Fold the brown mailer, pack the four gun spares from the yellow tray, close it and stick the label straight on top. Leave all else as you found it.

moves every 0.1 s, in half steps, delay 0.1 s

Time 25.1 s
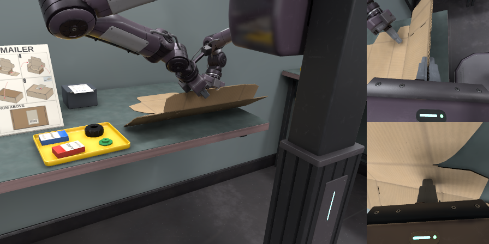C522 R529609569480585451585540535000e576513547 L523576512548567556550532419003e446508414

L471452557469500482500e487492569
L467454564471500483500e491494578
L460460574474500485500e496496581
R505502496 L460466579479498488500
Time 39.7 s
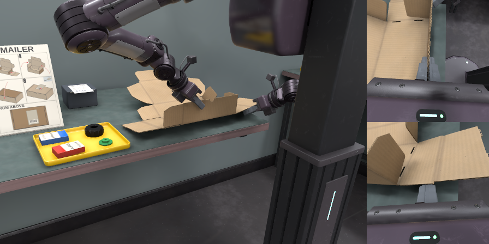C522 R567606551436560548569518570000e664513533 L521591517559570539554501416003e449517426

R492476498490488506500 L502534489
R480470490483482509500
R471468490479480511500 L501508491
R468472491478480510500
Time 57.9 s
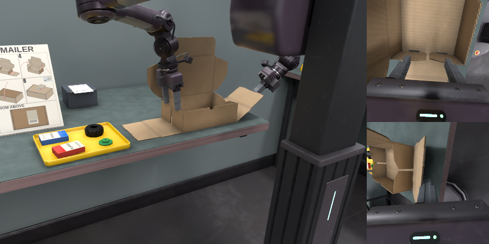C522 R574594569432571482553565555000e665497540 L494593522511599509553501415071e448505457

R446454473489494514500
R439468470487494518540
R432482466491496515540
R435492468496498507527
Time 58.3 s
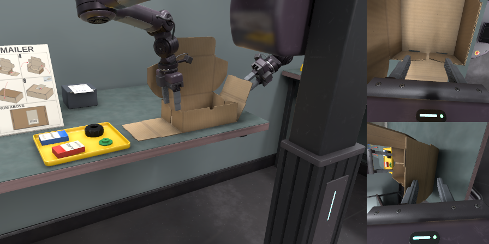C522 R562585563425561474543574551047e664497541 L494593522512599509553501415071e448505457

R458496480498498503500
hold
hold
hold
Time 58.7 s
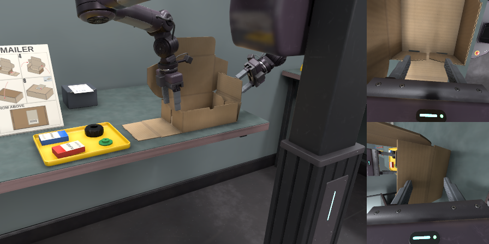C522 R555584560424559473541576551066e661500542 L494593522512599509553501415071e448505457

hold
R497502498
R494502499
hold
R498500499
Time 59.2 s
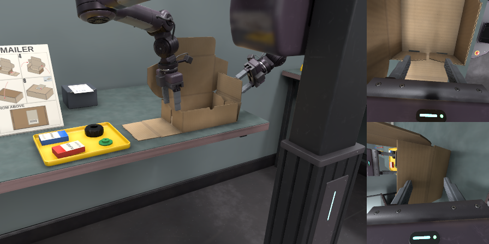C522 R555585560424559473541576550066e661500543 L495593522512599509553501415071e448505457

hold
hold
R479506488
R459512478501500498497e477514514
R454520475501500494500
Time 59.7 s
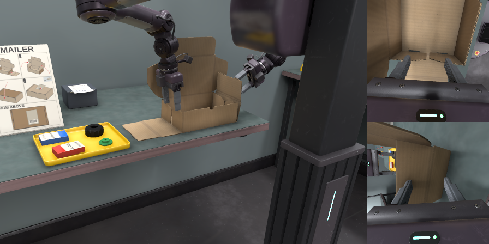C522 R553585559424559473541576550066e660501543 L495593522512599509553501415071e448505457

R459526478503502490490
R471530474507506481500
R482526471513508470490
R490520478514508469500
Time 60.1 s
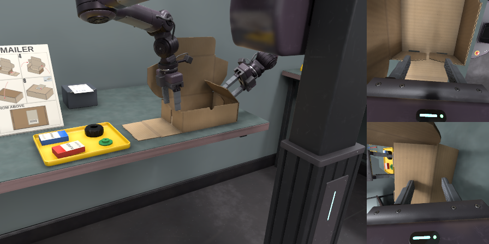C522 R545590554428565476547572551057e655505546 L495593522512599509553501415071e448504457

R493512489513508470500
R493508496515506471500
R492506498515506471496
R491506499515506471500
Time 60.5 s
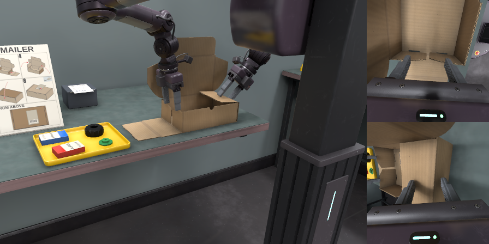C522 R544593551443581487564554555054e651506549 L495593522512599509553501415071e448504457

R492508502514508473500
R495514504518508474500e447508522
R494522506522508476496e443508522
R496524507522508476500e440514518
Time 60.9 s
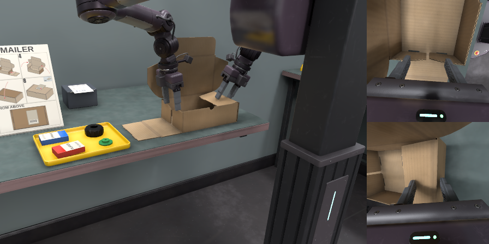C522 R543595551462593502577530556047e638508554 L495593522512599508553501415072e448504457

R494528506522508478497
R492530509527508486500
R489534514529506494496
R489536519529506499500
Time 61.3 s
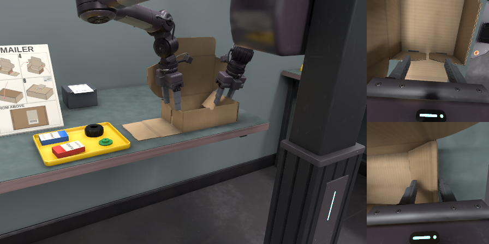C522 R542599553475595519583511555044e630511556 L495593522512599508553501415072e448504457

R489532519528506500485
R494522518521504503500
R495510509511500509484
R503508511508500507500
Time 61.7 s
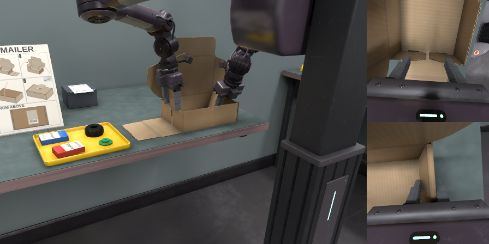C522 R542604557477590538585499553028e627515555 L495593522512599508553501415072e448504457

R505508512510500503490
R503508511506500501491
R501506510505500499491
R499504509504500498500
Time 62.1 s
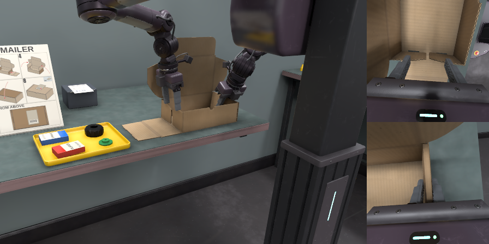C522 R543604558473587541585501553016e631513555 L495593522512599508553501415072e448505457

R499502509503502499492
R499500509
R495498504500500500495
R493498503500500500495
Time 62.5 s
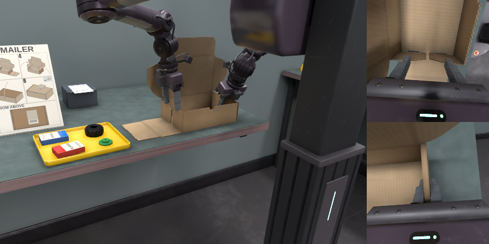C522 R543604559473587542585500553009e631513555 L495593522512599508553500415072e448505457

R495498501500500500495
hold
hold
hold
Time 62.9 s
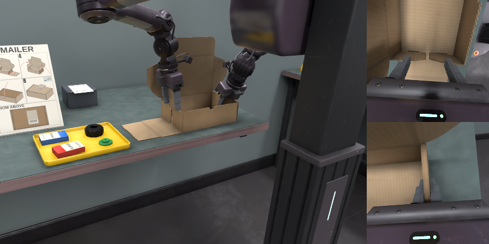C522 R543604559474587542585500553009e631513555 L495593522512599508553500415072e448505457

hold
R496508502500500500508
R495516504
R495524504
R495534504e487504502
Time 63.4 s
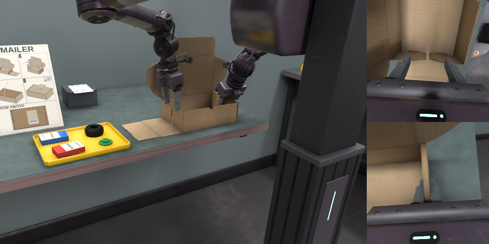C522 R543604559474587542585500553009e630513555 L495593522512599508553501415072e448504457

R495536504
R496534502500502500508
hold
hold
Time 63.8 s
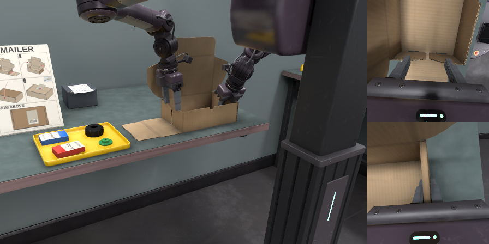C522 R543607559474587542585500553010e629514555 L495593522512599508553501415072e448504457

R496526502502500501500
hold
hold
R496518502502500501490 L495480492499494497495
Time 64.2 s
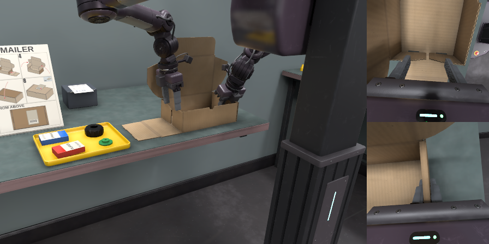C522 R543607559474587542585500553010e629514555 L495593522512599508553501415072e448504457

R496512502 L488444488501486494476
R496506502 L475436480505470487500
R496502502 L463456464505456480460
R496500502 L457468458506450478460
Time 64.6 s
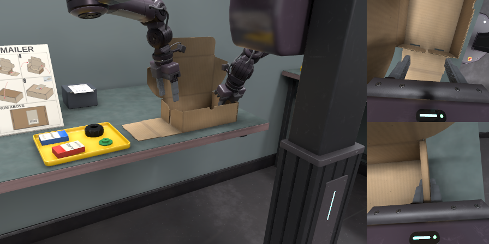C522 R543607559474587541585500553009e629514555 L491583519518598512566498425067e445501450

L457472458506450478460
L459476459505452475469
L461480460506452474475
R503500499 L459486459505452473500
